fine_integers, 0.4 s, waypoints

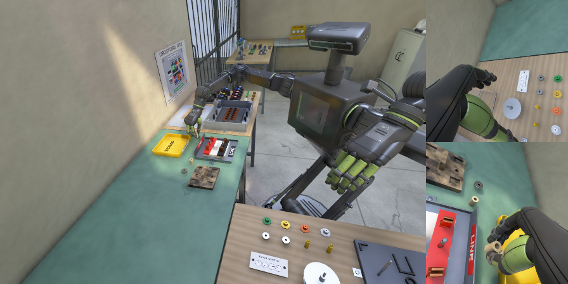R 540 -327 945, 0 -1 -100, 87 49 0, 12, tips 15 32 124, 24 57 126, 6 61 124, -10 41 59, -21 40 53. L 336 371 1172, 0 0 -100, -100 0 0, 96, tips 15 12 123, 21 -106 124, 4 -106 125, -13 -107 122, -28 -104 102. Base. Camera 739 587 1537, -25 -78 -58, -93 36 -8
54029,-32657,94495,15875,27015,-89,1230,1453,3170,12399,2429,5709,12564,624,6090,12432,-953,4091,5854,-2143,4035,5319,33625,37137,117172,22205,-22200,-17,9600,1506,1200,12308,2108,-10566,12423,400,-10619,12530,-1252,-10691,12154,-2812,-10438,10221,0,0,0

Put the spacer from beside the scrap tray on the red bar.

51024,-29974,96138,22577,21785,43,33,1655,4426,12092,2176,4680,12279,630,5653,12299,-1053,4191,5654,-2163,4198,5107,33652,37135,117184,22203,-22199,-17,9600,1506,1200,12308,2108,-10565,12424,400,-10618,12530,-1252,-10691,12153,-2811,-10437,10222,-2,0,0
